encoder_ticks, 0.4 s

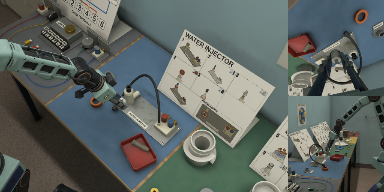R joints 38 15 0 118 -2 20 3, 443 -334 149, 34 -29 -89, 65 76 1, 29. Torso joints 279. Base. Camera -175 -672 1149, 55 21 -81, 37 -93 0
2485,2220,2045,3389,2031,2279,2086,29,279,0,0,2048

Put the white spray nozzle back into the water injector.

2469,2378,2102,3081,2012,2567,2087,0,279,0,0,2048
